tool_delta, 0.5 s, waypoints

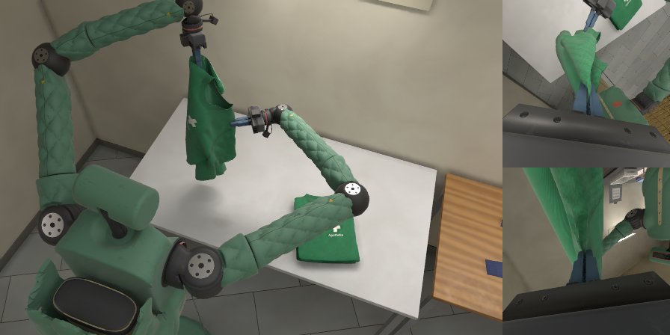R -43 1264 1175, -98 7 -19, 19 -1 -98, 3. L -163 967 1179, 8 97 -25, 42 -26 -87, 3. Base. Camera 2609, 2 80 60, 100 -2 0

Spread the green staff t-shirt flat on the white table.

R475503485512516502497 L492483499500503462499 B500500500
